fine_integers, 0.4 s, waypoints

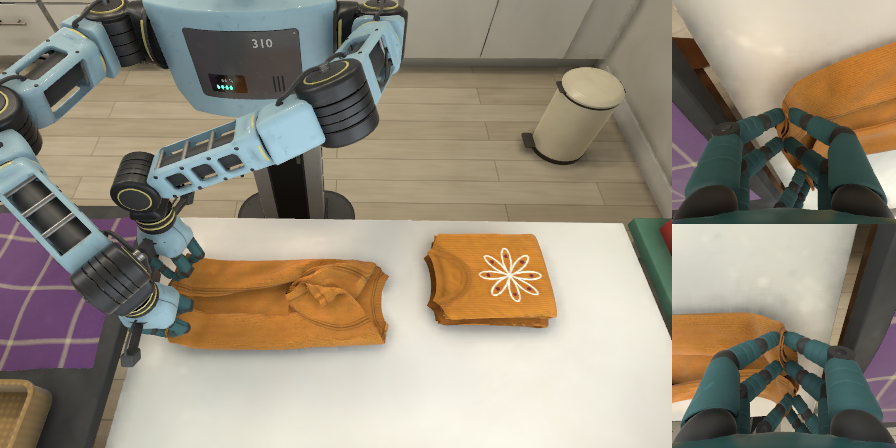R 523 -120 58, -10 -4 -99, 0 -100 4, 1, tips 19 -11 129, 19 7 128, -19 8 129, -19 -8 129. L 420 -126 58, 11 -5 -99, 31 95 -1, 0, tips 19 10 129, 19 -6 127, -19 -7 128, -19 7 128. Base. Camera 764 178 749, -54 -2 -84, -2 100 -1
52331,-11984,5835,30933,-2,-1575,109,1872,-1052,12917,1857,677,12814,-1857,761,12890,-1857,-849,12912,42005,-12640,5844,4724,29863,-430,0,1859,961,12852,1857,-624,12706,-1857,-698,12800,-1857,700,12829,0,0,0

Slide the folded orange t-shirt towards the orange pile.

52284,-9770,9726,29228,-123,-1587,0,1872,-406,12664,1857,-191,12451,-1857,-406,12357,-1857,337,12377,41945,-10411,9679,4539,29542,-2879,0,1860,-715,12012,1857,1687,11288,-1857,1778,11280,-1857,-1893,11132,3,3,-3
